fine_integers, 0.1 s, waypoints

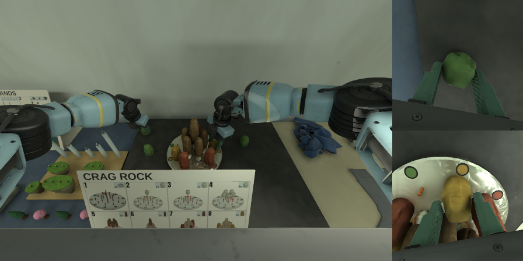R 517 -80 83, -6 13 -99, -86 -51 -1, 42. L 654 278 29, 24 -6 -97, -28 -96 -1, 42. Base. Head 0 46. Camera 127 0 567, 70 0 -72, 0 -100 0
51669,-8049,8333,-26606,15055,1791,4190,65437,27797,2939,30601,-4335,3939,4176,0,0,0,-7,8015

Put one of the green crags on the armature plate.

51769,-8250,10533,-26663,14967,1788,4190,65243,27420,5938,30312,-5515,3910,3180,51,-20,0,32,7982
